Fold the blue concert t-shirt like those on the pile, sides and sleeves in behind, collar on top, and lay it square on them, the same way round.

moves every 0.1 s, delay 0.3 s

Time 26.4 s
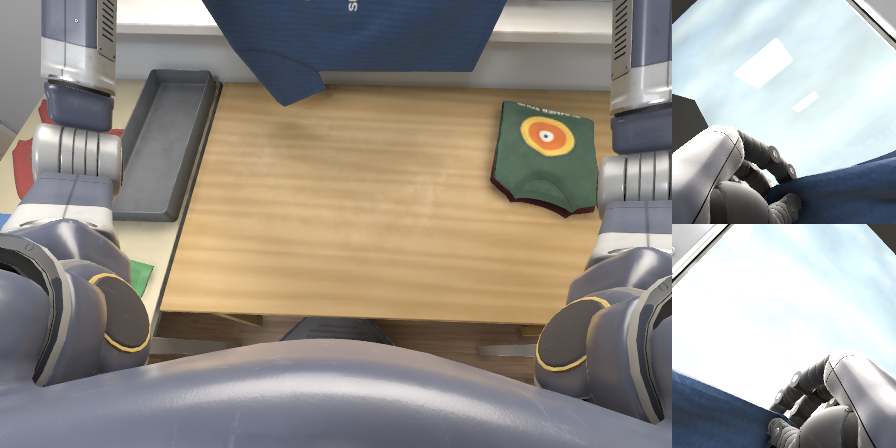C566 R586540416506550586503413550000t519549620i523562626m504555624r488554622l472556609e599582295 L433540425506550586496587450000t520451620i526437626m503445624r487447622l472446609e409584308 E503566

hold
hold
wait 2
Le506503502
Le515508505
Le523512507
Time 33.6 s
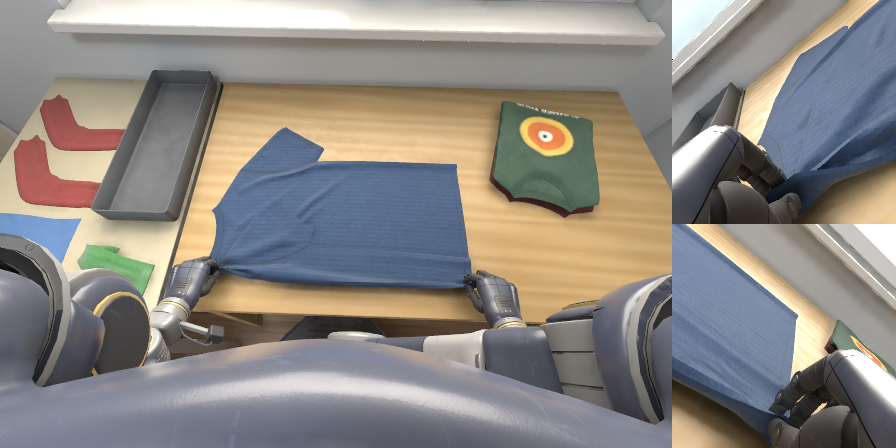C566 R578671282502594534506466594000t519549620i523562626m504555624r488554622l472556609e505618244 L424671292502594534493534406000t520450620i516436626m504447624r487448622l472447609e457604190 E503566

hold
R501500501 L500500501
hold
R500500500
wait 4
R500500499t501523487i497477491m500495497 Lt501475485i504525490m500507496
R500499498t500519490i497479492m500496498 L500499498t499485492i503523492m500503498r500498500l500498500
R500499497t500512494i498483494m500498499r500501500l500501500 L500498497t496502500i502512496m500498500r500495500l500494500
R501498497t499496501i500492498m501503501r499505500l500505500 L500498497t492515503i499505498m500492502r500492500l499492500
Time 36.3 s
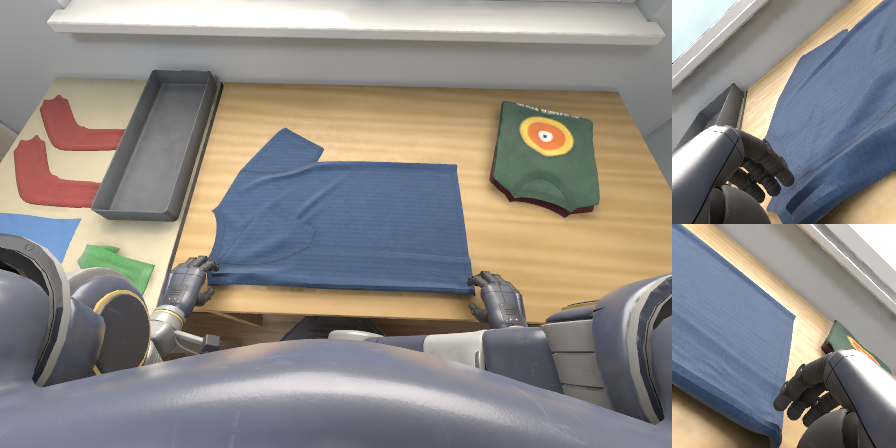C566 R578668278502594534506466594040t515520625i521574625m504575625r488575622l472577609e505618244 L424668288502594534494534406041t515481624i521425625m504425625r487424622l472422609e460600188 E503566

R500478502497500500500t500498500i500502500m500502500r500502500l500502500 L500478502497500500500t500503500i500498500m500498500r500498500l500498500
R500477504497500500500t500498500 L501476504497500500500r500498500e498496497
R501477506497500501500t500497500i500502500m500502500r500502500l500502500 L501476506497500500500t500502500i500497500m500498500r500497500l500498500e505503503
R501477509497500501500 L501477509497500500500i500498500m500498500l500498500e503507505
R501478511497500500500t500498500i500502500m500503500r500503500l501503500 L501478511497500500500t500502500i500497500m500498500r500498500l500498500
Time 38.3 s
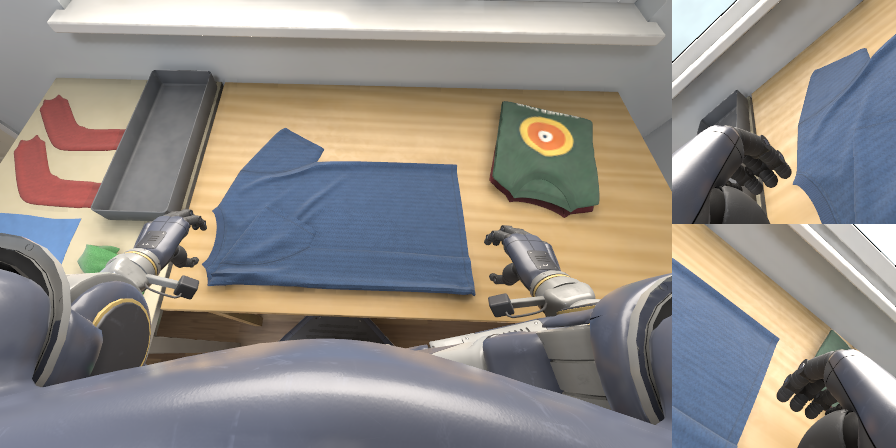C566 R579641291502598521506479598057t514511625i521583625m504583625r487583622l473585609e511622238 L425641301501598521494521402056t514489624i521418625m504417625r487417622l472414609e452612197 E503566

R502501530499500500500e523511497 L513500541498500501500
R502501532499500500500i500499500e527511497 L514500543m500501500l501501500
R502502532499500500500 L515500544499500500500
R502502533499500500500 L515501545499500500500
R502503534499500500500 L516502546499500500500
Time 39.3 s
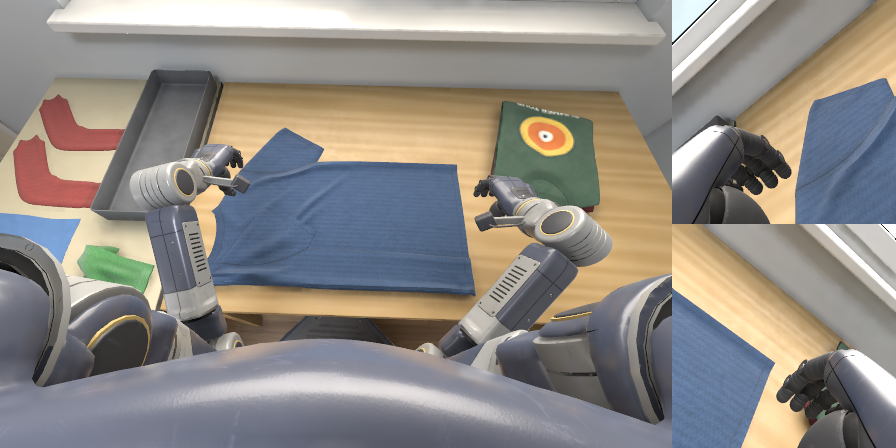C566 R581643323501599515506485599056t515511625i521582625m504583625r487583622l473585609e540633237 L439643345501599515493515401056t515489624i521418625m504418625r487417622l473415609e447634246 E503566

R502507529499500500500 L513507540499500500500
R502508527499500500500 L512509538499500500500
R501509525499500500500 L511510536499500500500
R500510524498500500500t500501500i500499500l500499500e526493515 L510510533499500500500r500501500
R501510522t499500500m500499500 L508511530498500500500
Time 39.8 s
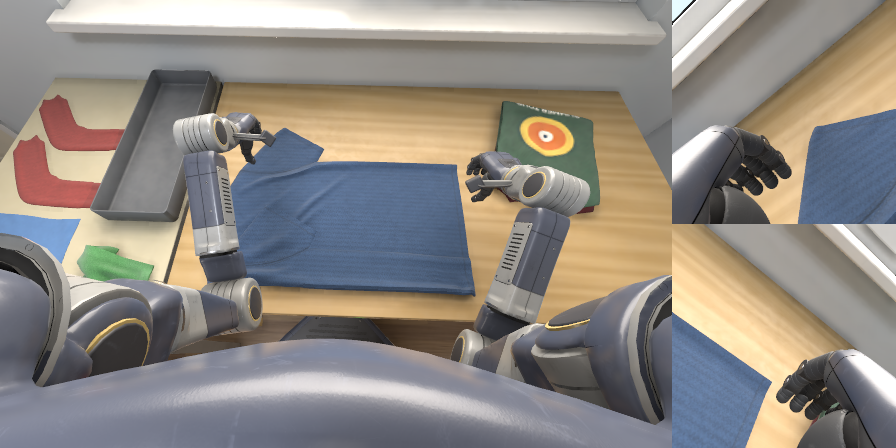C566 R582647341501599511506489599055t515512625i521581625m504582625r487582622l473584609e561633243 L447646369500599511494511401055t515488624i521418625m504418626r487417622l473416610e452631268 E503566

R501510519499500500500 L508512528
R500511517499500500500 L507512525499500500500
R501512516498500500500r500499500 L506512522499500500500t500499500i500501500m500501500
R501512514 L506513520499500500500
R500511512499500500500 L505513517499500500500
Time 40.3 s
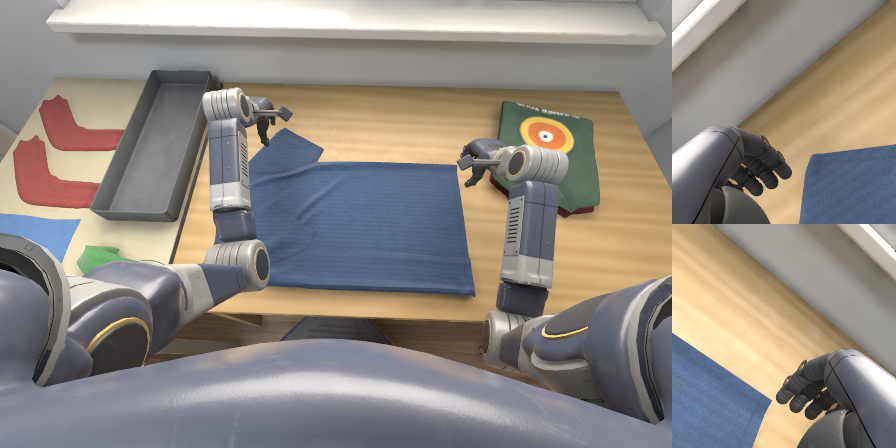C566 R582653354500600507506493600053t515513625i521581625m504581626r487582622l473583609e573630251 L453653387500600507493507400054t515488624i521419625m504419626r487418622l473416609e454625283 E503566

R500511510499500500500 L504512515499500500500
R500511508499500500500t501501500i500499500 L503512513r500501500l500501500
R500511506499500500500i499500500m500499500 L503512510499500500500
R500510505i499500500 L502511508
R500508504499500500500i500501500 L501509507
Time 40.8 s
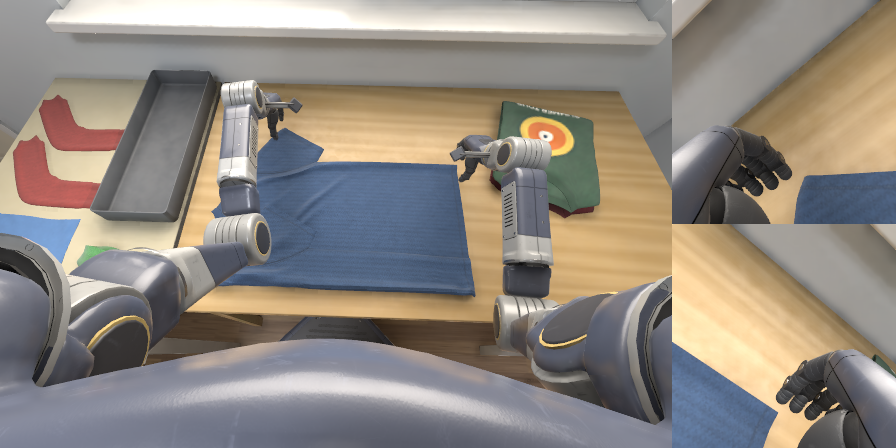C566 R583660361500600504506496600053t515513625i521581625m504581626r487581622l473583609e577627258 L456660398500600504493504400053t515487624i521419625m504419626r487418622l473416609e455618293 E503566

R500507503i501500500 L501508504499499500500
R500504502 L501505501
L500501500
hold
R499499498
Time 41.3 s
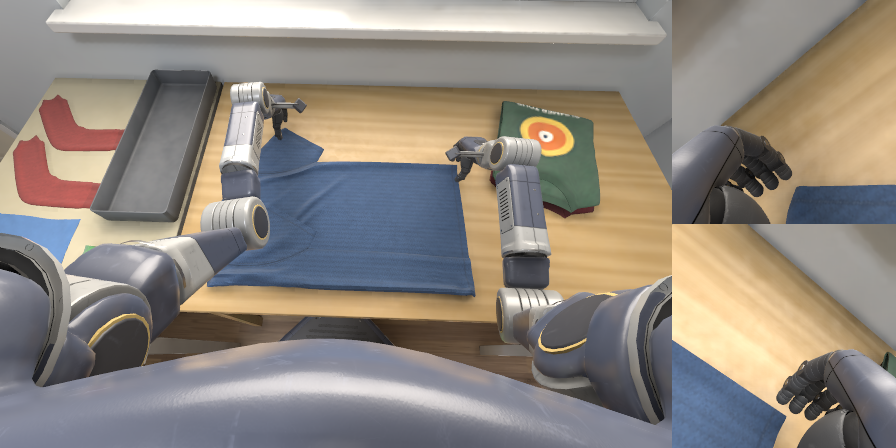C566 R583666365500600502506498600052t515513625i521581625m504580626r487581622l473583609e578626260 L458666403500600502494501400053t515487624i521419625m504419626r487419622l473417610e455614298 E503566

hold
hold
hold
R499499498 L499499498
hold
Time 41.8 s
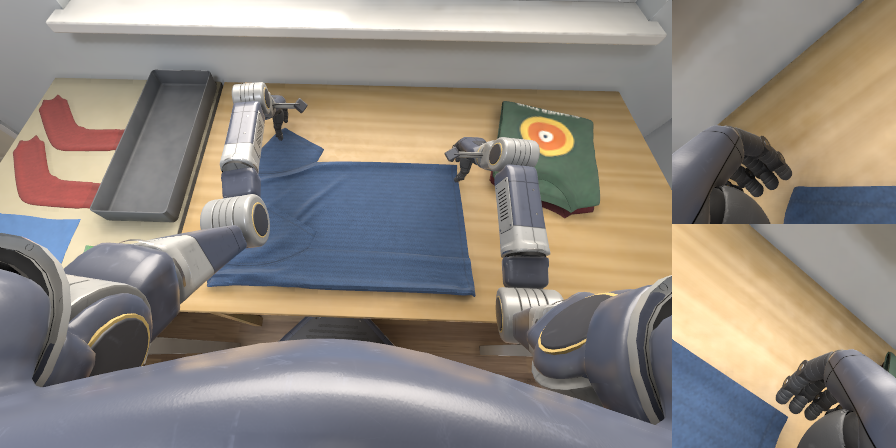C566 R583666365500600502506498600052t515513625i521580625m504580626r487581622l473583609e578626260 L458667403500600501494501400053t515487624i521419625m504419626r487419622l473417610e455614298 E503566

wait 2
R499501499 L500501499
R499504499 L500504498
R499506498 L499505496
R499506498 L499506495
R499506498 L500507496
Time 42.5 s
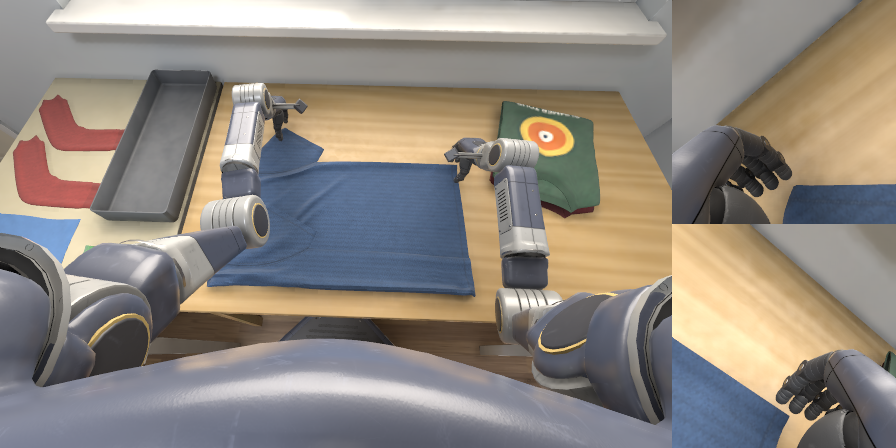C566 R583667365500600502506498600052t515513625i521580625m504580626r487581622l473583609e578626260 L458667403500600501494501400053t515487624i521419625m504419626r487419622l473417610e455614298 E503566

R499507498 L500508496
R499508498 L500508495
R499507498 L499507496
R499505498 L500505497
R499504499 L499504497
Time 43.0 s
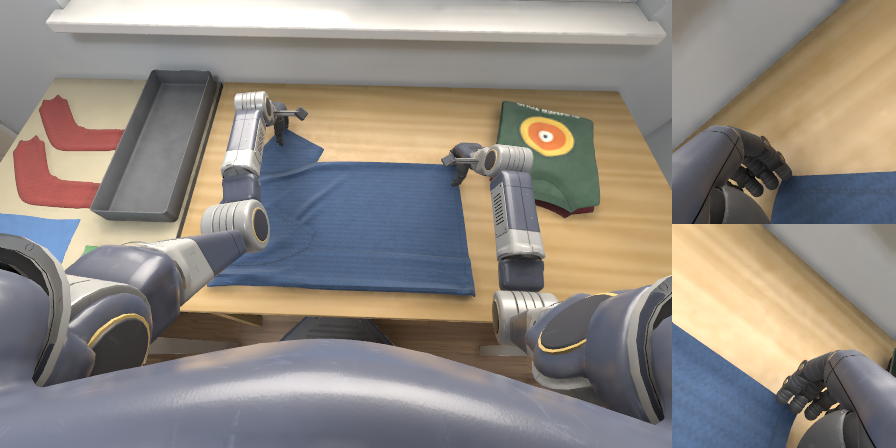C566 R582671364500600502506498600052t515513625i521580625m504580626r487581622l473583609e577627259 L458671401500600501494501400053t515487624i521419625m504419626r487419622l473417610e455615297 E503566

R499503499 L500504497
hold
Rt500499500 Lt501500500
Rt500500499r500496500l500497500 Lr500503500l500503500
Rt500507500i499496500m500498500r500493500l500494500 Lt501492500i500504500m500502500r500506500l500506500
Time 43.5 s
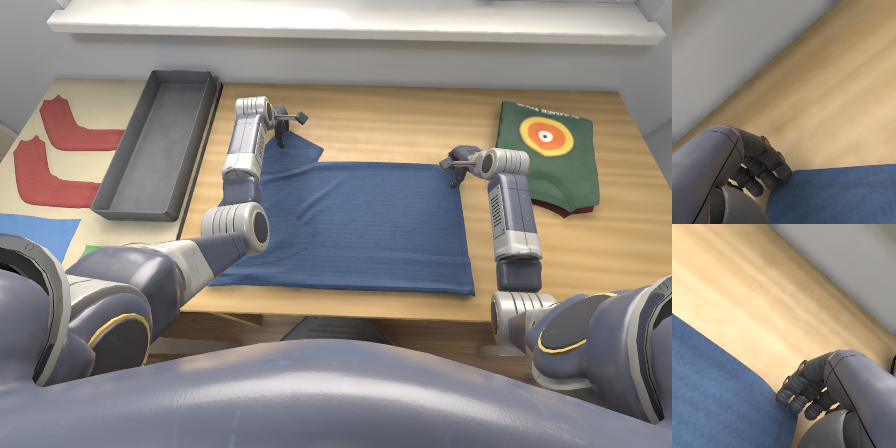C566 R582673364500600502506498600052t515514624i521580625m504580626r487581622l473583609e577627260 L458673401500600502494502400052t514486624i521419625m504419626r487419622l473417610e455616297 E503566

Rt501515498i499493499m500496499l500494500 Lt501485498i499508499m500504499
Rt501520497i499490499m500494499 Lt502480497i499510499m500506499
Rt502520497i500490499m500493499r500497500l500497500 Lt502480496i500510499m500507499r500503500l500503500
Rt501511498m500494499r500495500l500495500 L499503498t501489498m500506499r500505500l500505500
Rt500502500m500495500r500494500l500494500 Lt500498500m500505500r500506500l500506500
Rt499497501r500494500l500494500 Lt499504502r500506500l500506500
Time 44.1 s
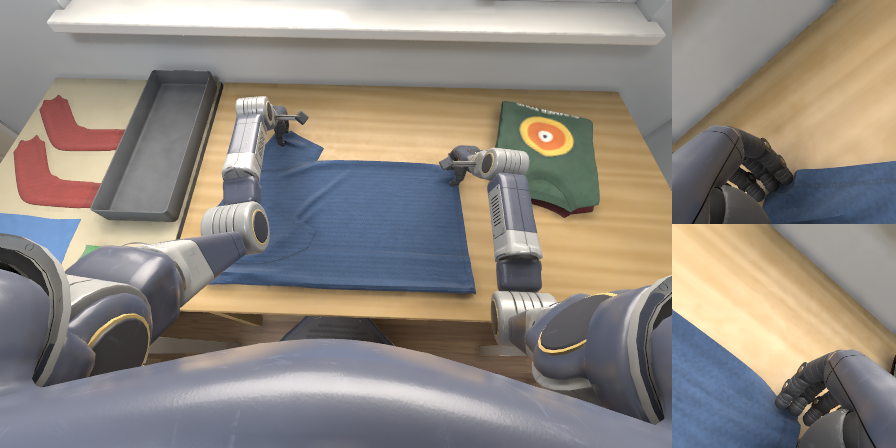C566 R582673364500600502506498600036t515524623i521574625m504577625r487575622l473577609e577627260 L458673401500600502494502400036t515476623i521426624m504423625r487425622l473423610e455616297 E503566

Rt499495502i500500501m500498501r500495500l500495500 Lt499506503i500501501r500505500
Rt499495502 Lt499505502i500500501l500503500
Rt499494502i500502501m500500501r500501500l500501500 Lt500505502i500498501m500499501r500499500l500499500
Rt499491501i500504500m500503500r500505500l500505500 Lt500508501i500496501m500498501r500495500l500495500
Rt499489501i500506500m500504500r500508500l500508500 Lt500510501i500495500m500496500r500493500l500493500
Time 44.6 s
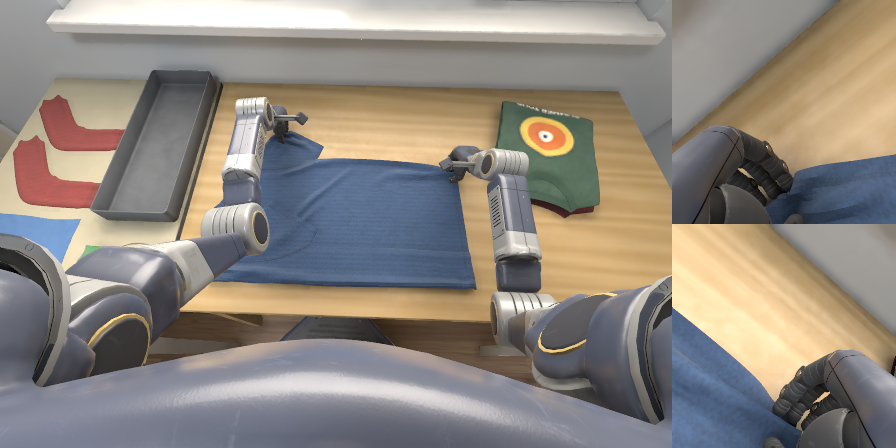C566 R582673364500600502506498600021t516533622i521568624m504570624r488567622l472569609e576627259 L458673401500600502494502400022t516468622i521432624m504430624r487432622l473431610e455616296 E503566

Rt499490501m500504500 Lt500511501i500495500m500497500r500494500l500494500
Rt500491501 Lt500510501i500496500m500497500
Rt500492501 Lt500509501i500497501
Rt500492501 Lt500508501
Rt500498501i500498500m500498500r500498500l500498500 Lt500502500i500502500m500502500r500502500l500502500
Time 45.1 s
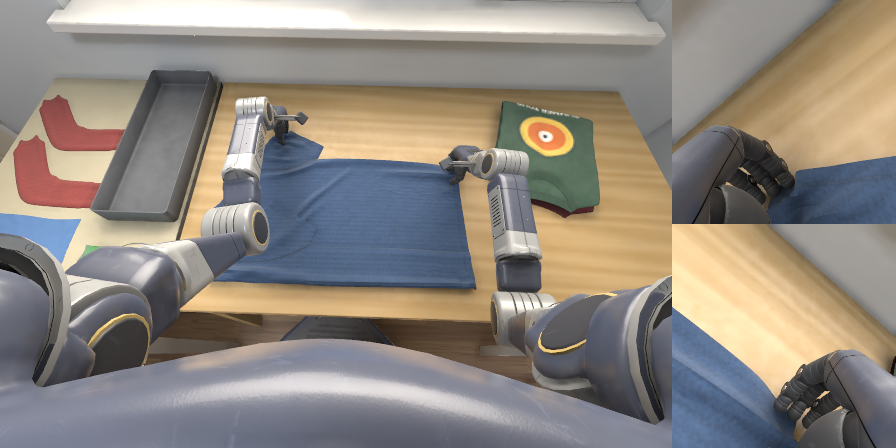C566 R582673364500600502506498600034t515524623i521573625m504573625r487574622l472576609e576627259 L458673401500600502494502400034t515476624i521427625m504427625r487426622l472424610e455616296 E503566

Rt500506500i500497500m500499500r500495500l500495500 Lt500494499i500503499m500501500r500505500l500505500
Rt501516497i500493499m500497499 Lt501486498i500507499m500503500
Rt502523494i500490498m500495499 Lt502479496i500509498m500504499
Rt502521494i500490498m500494499r500497500l500497500 Lt502478495i499510498m500506499r500502500l500502500
Rt501512497m500495500r500496500l500496500 Lt502483495i499510498m500507499r500503500l500503500
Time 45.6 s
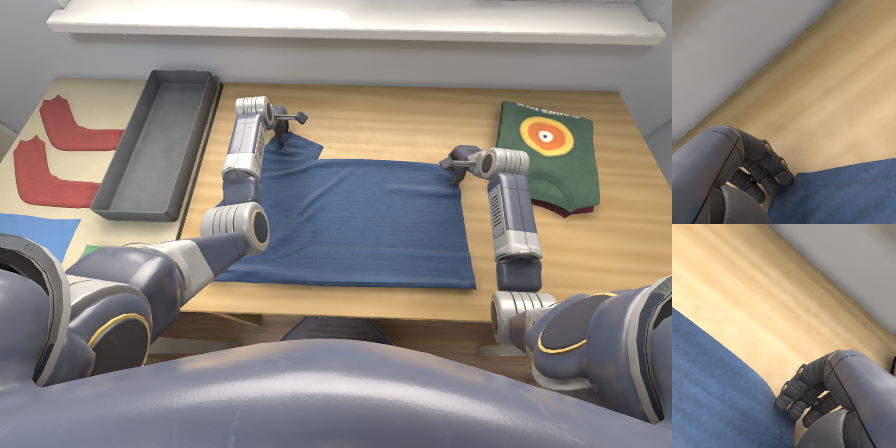C566 R582673364500600502506498600037t515521624i521572625m504573625r487572622l472574609e577627260 L458673401500600502494502400037t515479624i521427625m504427625r487428622l472426610e455616296 E503566

Rt500501501i500497500r500496500l500496500 Lt500494499i500505500r500505500l500505500
Rm500498500r500496500l500496500 Lt500501501r500505500l500505500
Rt499495503i500500501m500498501r500496500l500496500 Lt499505503m500501501r500505500l500505500
Rt499498501i500499500r500496500l500496500 Lt499505502m500501501r500504500l500504500
Rt499498501m500498500 Lt499505502i500499501r500503500
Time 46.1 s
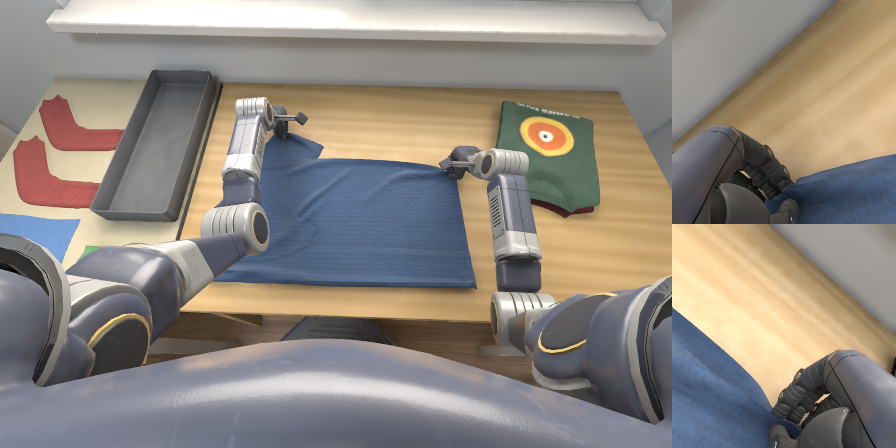C566 R582673364500600502506498600006t517543620i521562624m504566624r488565622l472567609e576627259 L457673401500600502494502400003t517455619i521439624m504435624r487434622l472432610e455616296 E503566

Rt500504499i500496499m500497499r500497500l500497500 Lt500499500i500501500m500502500r500502500l500502500
Lr500502500
Rt501511496i500492498m500495499 Lt501491497i500505499m500503499l500502500
Rt501515493i500490497m500495499 Lt501487495i500508498m500504499
Rt503522489i499486495m500493498r500499500l500499500 Lt503480490i499512496m500507498r500501500
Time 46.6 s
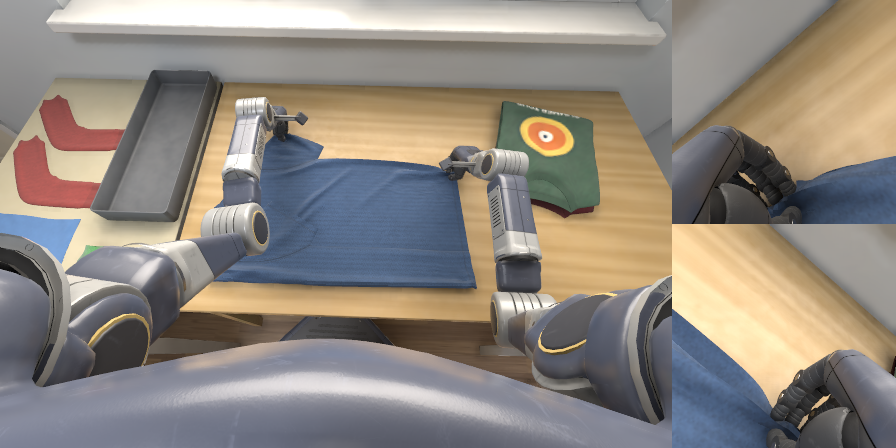C566 R582673364500600502506498600006t516541621i521561624m504564624r488561622l472563609e576627259 L457673401500600502494502400007t516460622i521440624m504437624r487439622l472437610e455616296 E503566

Ri499486495m500494498r500498500l500498500 Lt503480490i499513495m500507498r500502500l500501500
Rt503523488i499484494m500493498 Lt504477487i499516494m501507498l500502500
Rt503523487i500483493r500498500l501498500 L500502498t504476487i499517494r500502500
Rt503524487i500482493m500493498r500498500l501498500 Lt504475486i499518493m501506498r500502500l501502500
Rt503524486i499481492r500498500l500498500 Lt504474486m500507498
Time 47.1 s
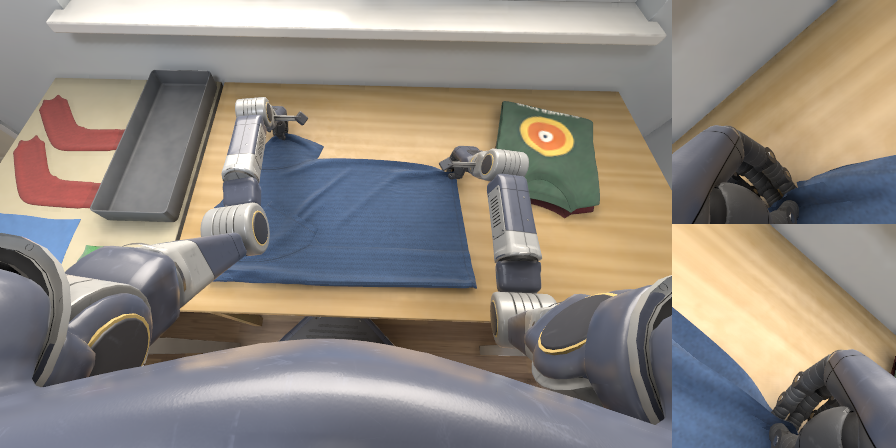C566 R582673364500600502506498600000t516546620i520559624m504558623r488558622l472560609e576627259 L458673401500600502494502400000t516455621i521441624m504442623r487442622l472439610e455616296 E503566

Rm501493497r500498500l500498500 Lt504474485i500519492m500507497r500502500l500502500
Rt503524486i499480492r500498500l500498500 Lt505473485m500508497
Li500520492r500502500l500502500
Li500520492
Ri497480492m500493497r500499500l500499500
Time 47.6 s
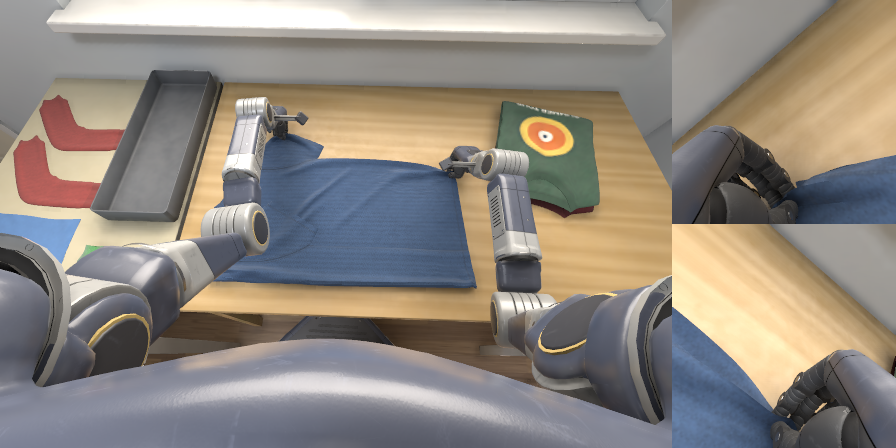C566 R582673364500600502506498600000t515548620i519560624m504556623r488556622l472557609e576627259 L458673401500600502494502400000t515455621i519441624m504443624r487444622l473442610e455616296 E503566

Rt502524486
Li501521492
Ri499479492
Ri499479491 Lt505472484
Rt503525486r500499500l500499500 Lm501509496r500501500l500501500
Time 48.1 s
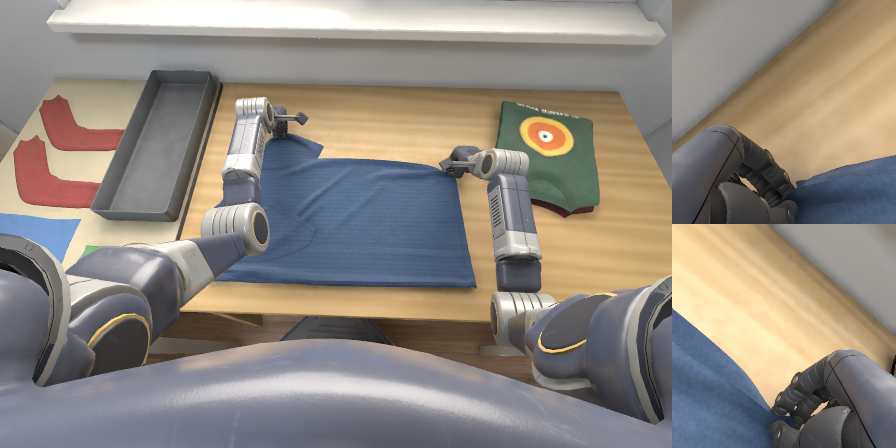C566 R582673364500600502506498600000t516548620i521559625m504555623r488554622l472556609e576627259 L458673401500600502494502400000t515454621i519441625m504443624r487446622l472444610e455616296 E503566

Ri498479491m501493498 Li499521491
hold
Rm501493497
Rt503525485i499477490m500492496r500499500l500499500 Lm500509496
hold
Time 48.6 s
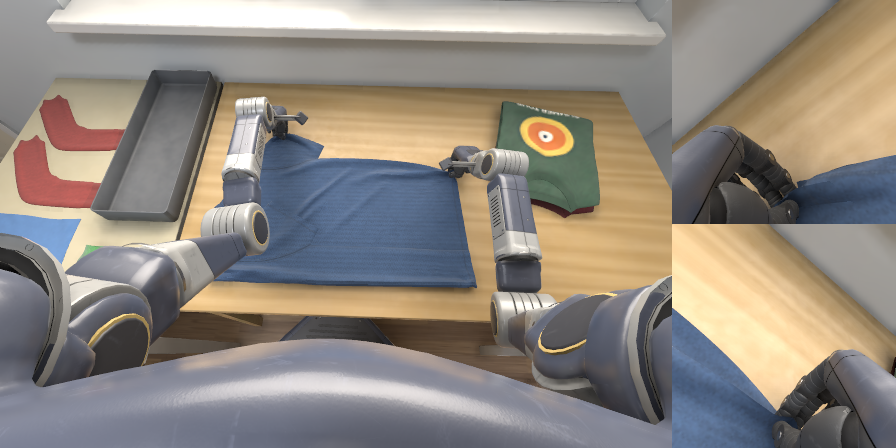C566 R582673364500600502506498600000t515549620i517560625m504555623r488553622l472555609e576627259 L458673401500600502494502400000t515455621i519441625m505443624r487447622l472445610e455616296 E503566

Ri499476490
Rt504525485
hold
hold
hold
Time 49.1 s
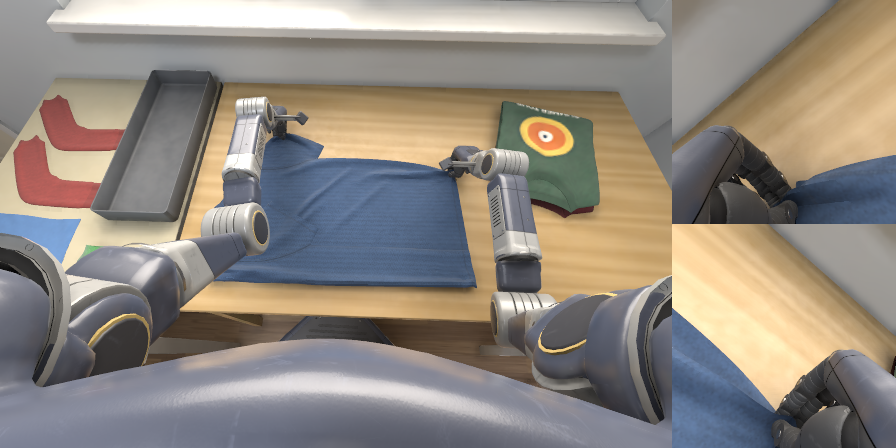C566 R582673364500600502506498600000t516549620i517560626m503553623r488552622l472554609e576627259 L458673401500600502494502400000t514454621i516440625m504443624r487447622l472445610e455616296 E503566

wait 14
R500498499 L499496497500500500500
R500495498501500500500 L499488497501500500500
R500492498r500499500 L500481497502500500500
R500490498502500500500 L500478494502500500500
R500490497503501500500 L499478492502500500500
R499491496 L499478490502501500500
R499491495502500500500 L499477488502501500500
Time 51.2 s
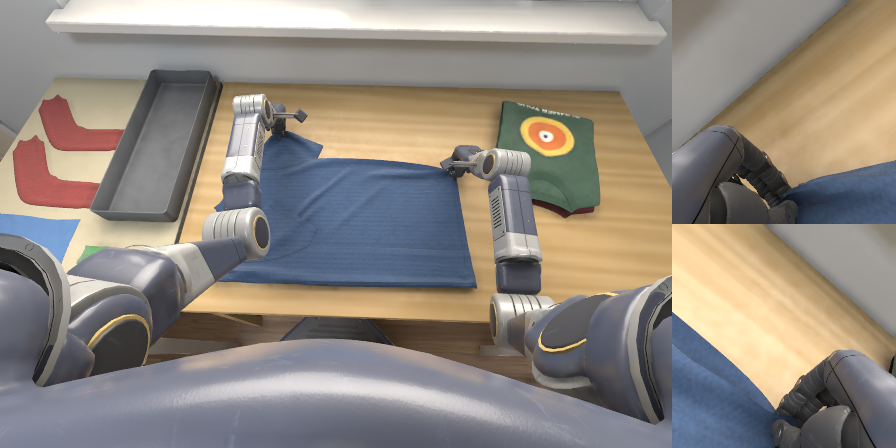C566 R582671363500600503506497600000t516549620i518560626m503553623r488551622l472554609e576628258 L458667399500600504494504400000t515454621i516440625m504443624r487447622l472445610e455619293 E503566

R500490495503499500500 L499476485502500499500
R500490494503500500500 L499476482503500499500
R499490492503500499500e498502492 L498476478503500500500
R499490491503500499500 L498477474502500500500
R500490491503500500500 L498478471502500500500
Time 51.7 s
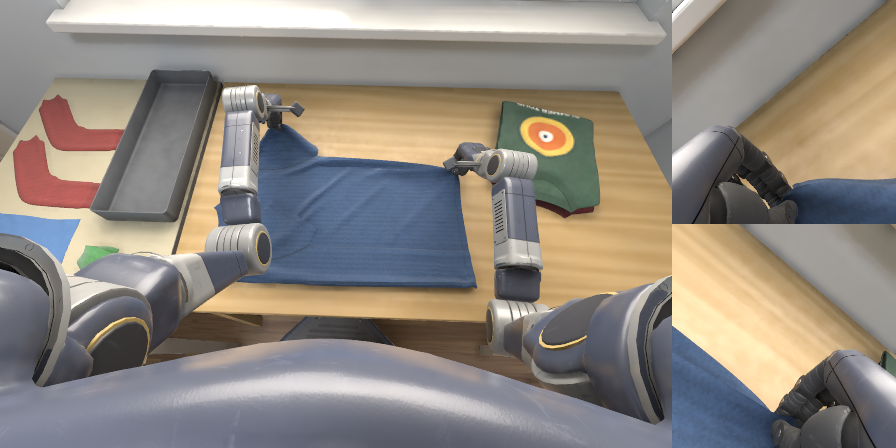C566 R582667362500600508506492600000t516549620i518560626m503553623r488551622l472554609e574629255 L457656394500600508493508401000t515454621i516440625m504443624r487447622l472445610e455622288 E503566

R499492490503500500500 L498480468503500500500
R499492489503500500500 L498481466503500499500
R499493488503500500500 L497484463503500499500
R499494487503500500500 L497487460503500500500
R499495487503500500500 L497491458503500500500
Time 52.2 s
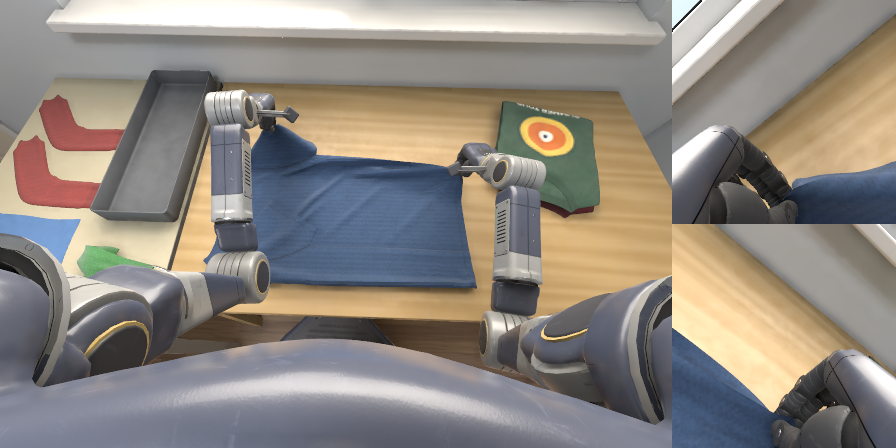C566 R582662358501599513506487599000t516549620i518560626m503553623r488551622l472554609e570631250 L456644380500599514493514401000t515454621i516440625m504443624r487447622l472445610e454628276 E503566

R499496487503500500500 L497494457502500500500
R499498487504500500500 L497497457502500500500
R499499487504500499500 L497501458503500499500
R499500487503500499500 L497505459503500499500
R499501487503500500500 L498508459503500500500
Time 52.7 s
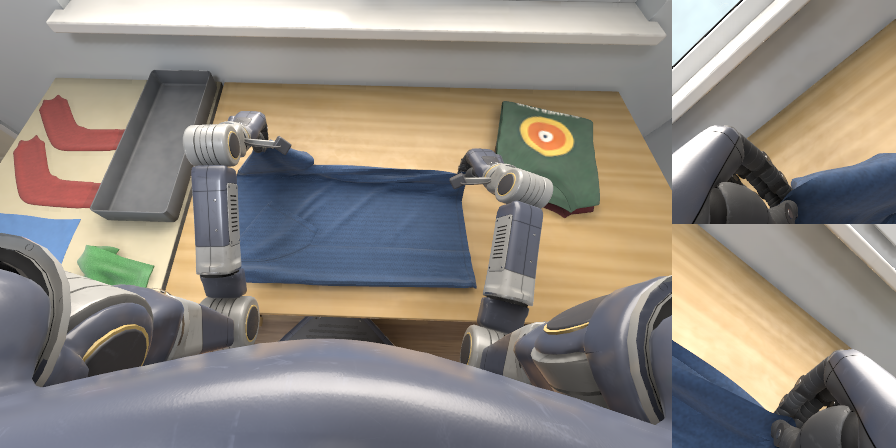C566 R581659352501598519506481598000t516549620i518560626m503553623r488551622l472554609e562633244 L455638359501598520494520402000t515454621i516440625m504443624r487447622l472445610e450633257 E503566

R499503488503500500500 L498511462503500500500
R500504488503500500500 L497514464503500500500e478484448
R500505489503500500500 L498517467503500500500e479479450
R500505490503500500500 L498518470503500500500
R499506492503500500500 L498520474503500499500
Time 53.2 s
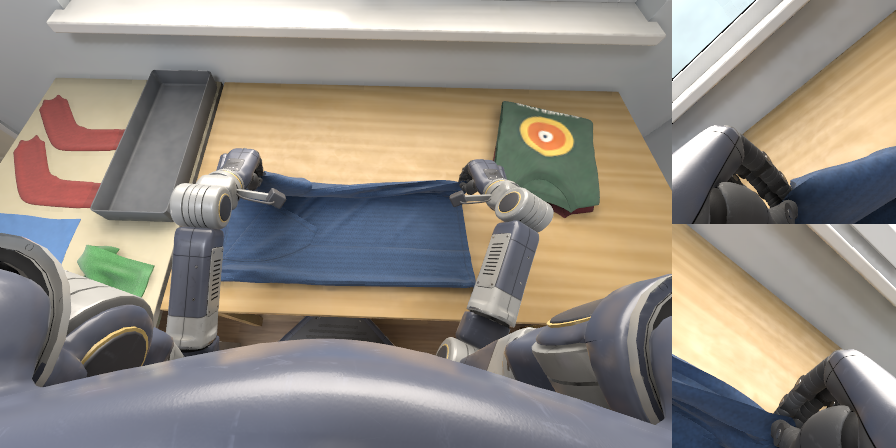C566 R581659346502597525506475597000t516549620i518560626m503553623r488551622l472554609e550634239 L454641337501597526494526404000t515454621i516440625m504443624r487447622l472445610e441631229 E503566

R500507493503500500500 L499521477
R500508493503500499500 L499522480502500500500
R500508494503500499500 L499523484503500500500
R500508495502500500500 L499522487503500500500
R500507497502500500500 L499521489502500500500
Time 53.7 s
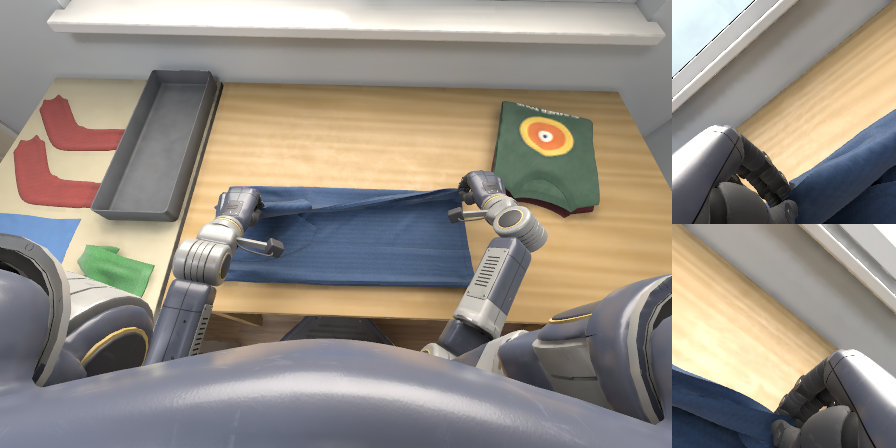C566 R581663341502595531506469595000t516549620i518560626m503553623r488551622l472554609e539633236 L453652321502595531494531405000t515454621i516440625m504443624r487447622l472445610e433617203 E503566

R499507497502500500500 L499520492502500500500
R499507498502500500500 L500519494502500500500
R500506499502500500500 L500517496502500500500
R500506499502500500500 L500515498
L500509499
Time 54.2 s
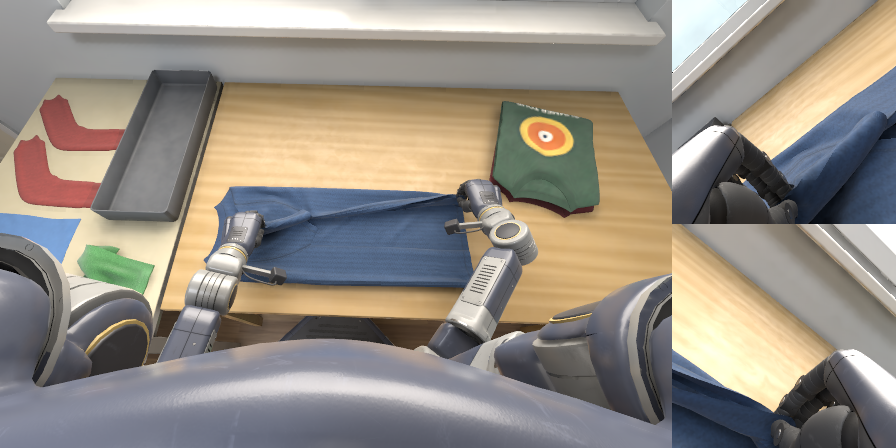C566 R581667339502593535506464593000t516549620i518560626m503553623r488551622l472554609e535632235 L452664315502593536494536407000t515454621i516440625m504443624r487447622l472445610e436612197 E503566

hold
hold
hold
R500500498499500500500t504525485 L500500499t505475486i504521492m501508496
Rt503517491i502481493m501496498r500502500l500501500 L500500498499500500500t504479489i504518493m501507497
R500500498498500501500t501500500i503490497m501501501r500506500l500505500 L500500497498500500500t502486494i502515495m500505498r500499500l500499500
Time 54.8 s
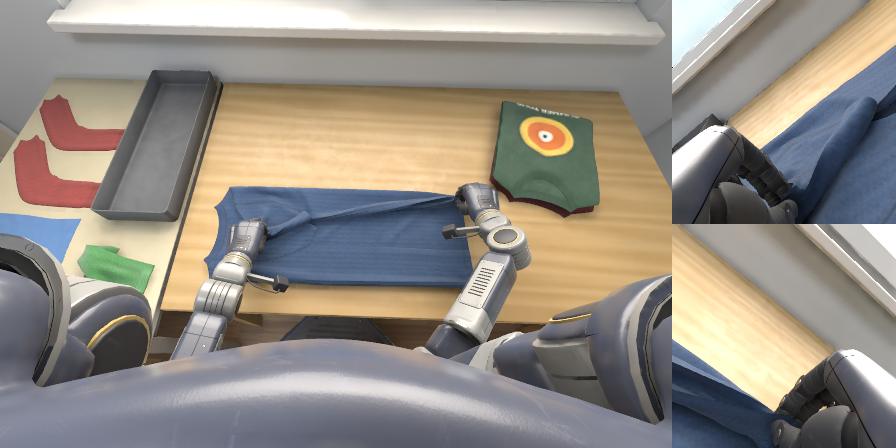C566 R581669339503593537506463593000t516549620i518560626m503553623r488551622l472554609e534632235 L452669315502593537494537407000t515454621i516440625m504443624r487447622l472445610e437612197 E503566

R500500497497500501500t499486504i503499500m501506502r500508499l499508500 L499500497497500500500t498502500i498505498m500499500r500494500l500494500
R500500497497500500500t498482504i502501500m501509502r500508499l500508500 L499500496497500500500t498513503i499499499m500495501r500492500l500495499
R499500497497500500500t497483503i501501499r500505500 L500500496497500500500t498515503l500494500
R500500496497500500500t499488501i500506499m500508500r500507501l501507500 L500500496496500500500t499519503i500493500m500491501r500492500l500493500
R500500496496500500500t500497500i500503500m500502500r500504501l500503500 L499500496496500500500t500509501i500495500m500496500r500496500
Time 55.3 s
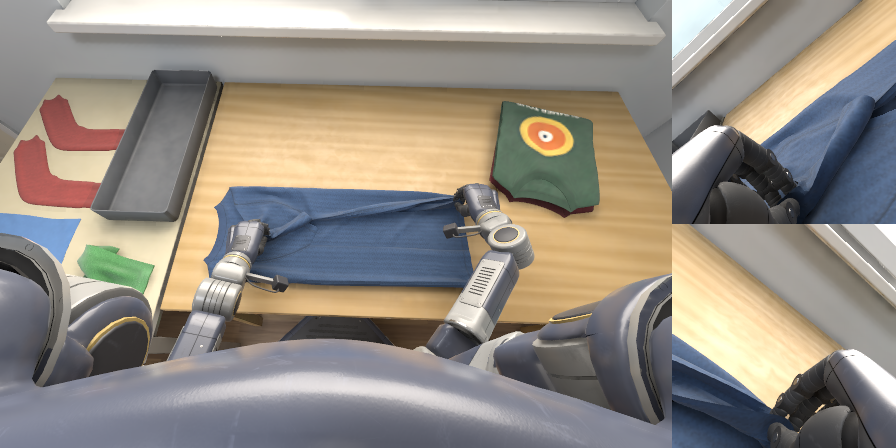C566 R581670338502594533506467594005t516539624i521559626m504558625r488558621l472561609e535632235 L452669313502594533494533406000t516457622i521441625m504442625r487442622l472441609e436612197 E503566

R500500496496500500500t500495500i500507500m500506500r500508500l500507500 L499500496497500500500t500507500i500493500m500493500r500493500l500492500
R500500496496500500500t500498500i500504500m500503500r500504500l500504500 L500500496496500501500t500502500i500497500m500497500r500496500l500495500
R500500496496500500500t500493500i500507500m500507500r500507500l500508500 L500500496496500501500t500506500i500493501m500493500r500493500l500492500
R500500497497500500500t500497500i500503500m500503500r500503500l500503500 L500500496497500500500t500503500i500496500m500496500r500496500l500496500
R500500497497500500500t500493500i500507500m500507500r500507500l500507500 L500500496497500500500t500507500i500493500m500493500r500493500l500493500
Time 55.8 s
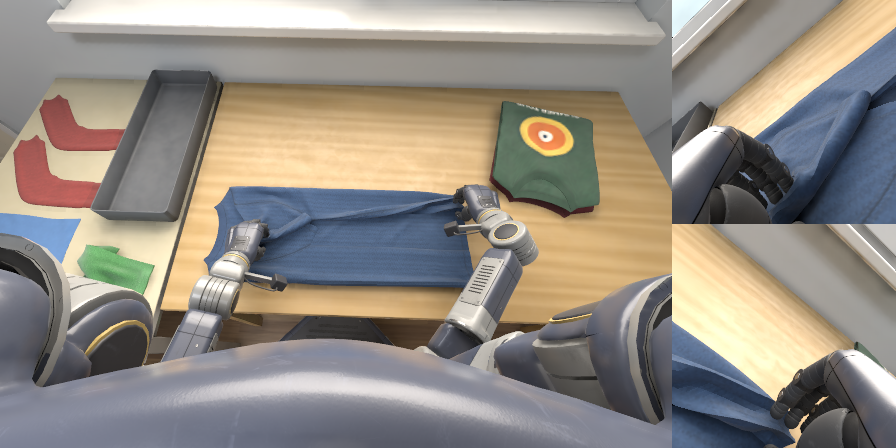C566 R581670336502596526506474596025t515527624i521567625m504567626r488567622l472569609e536632235 L452670311501596526494526404026t515474624i521433625m504433625r487433622l472431609e434612198 E503566

R499500497497500500500t500497500i500503500m500503500r500503500l500503500 L500500497496500500500t500503500i500497500m500497500r500497500l500497500
R499500497497500501500t500493500i500507500m500506500r500507500l500507500 L500500497497500500500t500506500i500494500m500494500r500494500l500494500
R500500497497500501500t501497500i500503500m500503500r500503500l500503500 L500500497498500500500i500497500m500497500r500497500l500497500
R500500497497500500500t501494500i500505500m500505500r500505500l500505500 L500500497498500500500t500506500i500495500m500495500r500495500l500495500
R500500498 L500500498498500500500t500504500
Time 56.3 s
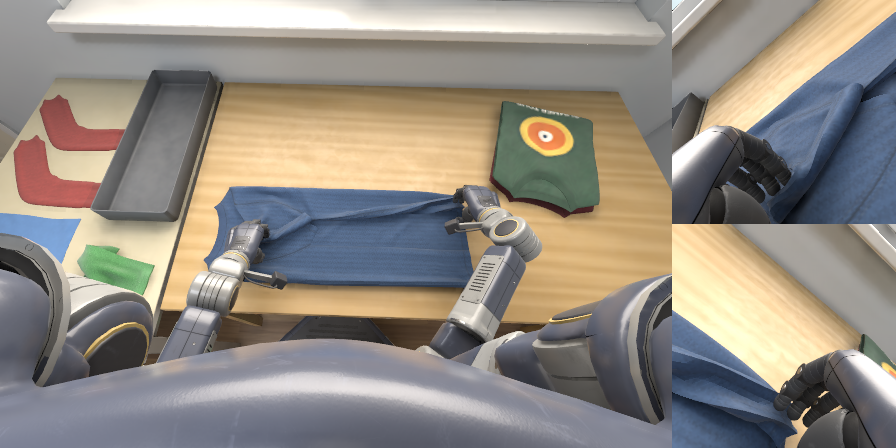C566 R581670334501598520506480598039t514520624i521574625m504574626r487575622l472577609e537632236 L452670309501598520494520402039t515480624i521426625m504425625r487425622l472423610e433612198 E503566

R500500498499500500500t500497500
hold
hold
hold
hold
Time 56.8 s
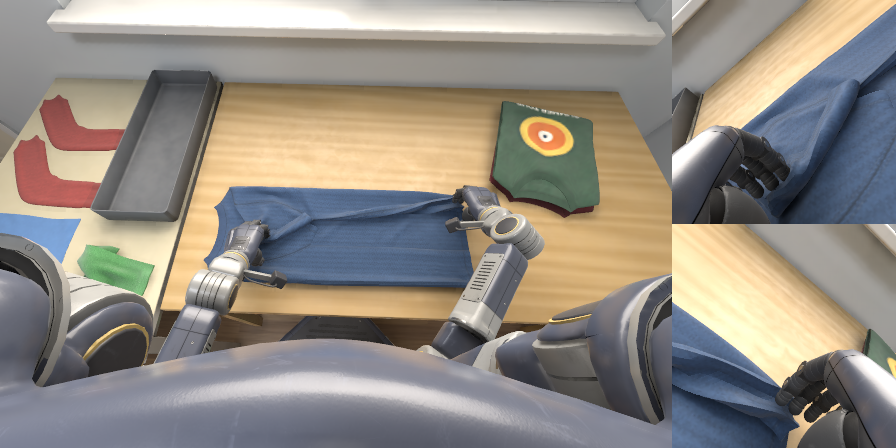C566 R580671333501599517506483598049t515515624i521579625m504579626r487579622l472581609e538632236 L452670309501598518494518402050t515486624i521421625m504421625r487421622l472418610e432613199 E503566

hold
R501499500
hold
R500500500
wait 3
R499499499496500500500 L500500498496500501500
R499499498492500501500 L501500497492500501500
R498499498491500501500 L502499497491500500500
R498500497491500500500 L502499497491500500500
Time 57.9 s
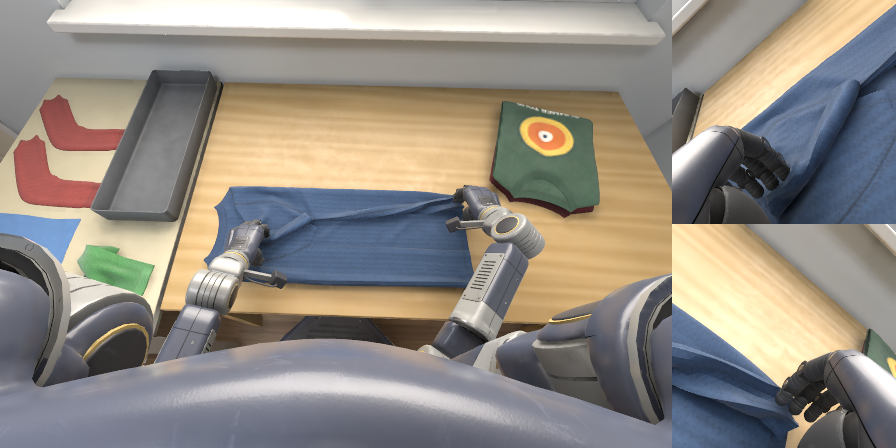C566 R581670333501599517506483598050t515514624i521579625m504579626r487579622l472581609e538632236 L452670309501598518494518402050t515486624i521421625m504421625r487420622l472418610e432613199 E503566

R498500497491499500500 L502500497491500501500
R499499497491500501500 L502500497491500501500
R499499495493500501500 L503499495492500500500
R499499493495500500500 L504499493494500500500
R499499492496500500500 L504499491496500500500
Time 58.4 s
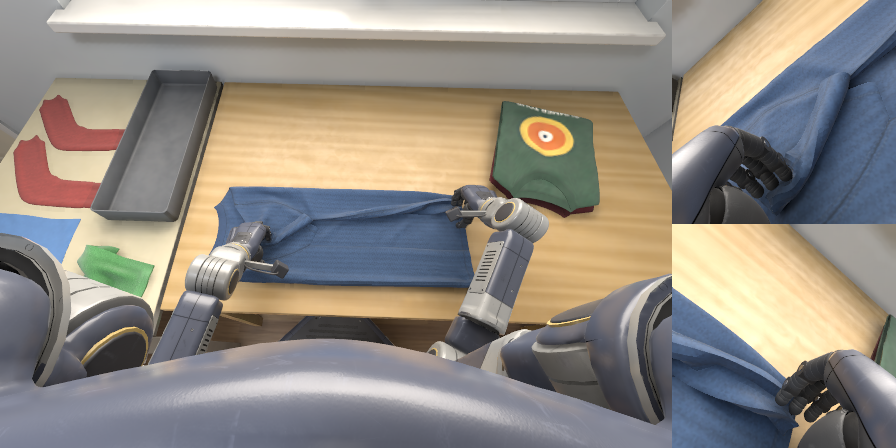C566 R580670332500600501506499600050t515514624i521579625m504579626r487579622l472581609e546634238 L453670307500600502494502400050t515486624i521421625m504420625r487420622l472418610e432617204 E503566

R499499492496500500500 L504499491496500500500
R499499492495500500500 L504499492495500501500
R498499492495500500500 L504499493495500501500
R498499492496500500500 L504499492496500500500
R498499492496500501500 L504499492496500500500
